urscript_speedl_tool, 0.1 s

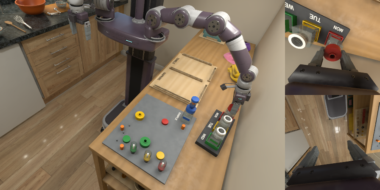R -292 444 898, 0 100 0, 85 0 -52, 94. L 570 648 617, 13 99 -7, 44 1 90, 52. Base. Camera 1641, 7 69 72, 99 -10 0

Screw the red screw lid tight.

speedl(in_tool([0.003, 0.000, -0.001, 0.00, 0.00, 0.00]), a=5) # right
rq_move(0) # right
speedl(in_tool([-0.002, -0.002, 0.001, 0.22, -0.03, 1.48]), a=5) # left
rq_move(129) # left
set_base([0.000, 0.000, 0.00])
